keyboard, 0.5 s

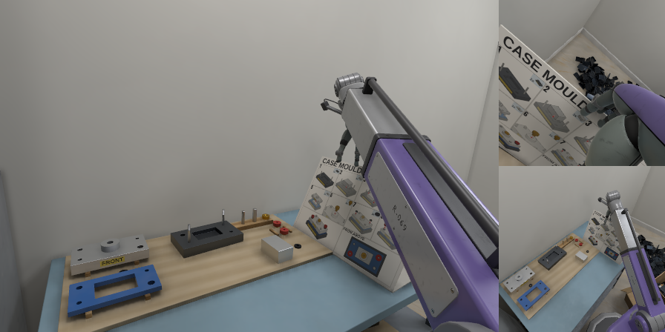R 322 169 852, -21 97 -12, 83 25 49, 90, tips 15 0 122, 21 95 121, -2 117 117, -12 96 119, -28 94 102. Base. Camera 473, 1 23 97, 100 -4 0

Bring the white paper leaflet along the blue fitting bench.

> a111 f6 s38 i4 q1 l7 x8 middle 1 -17 0 little 0 2 0 B 0 0 0.1
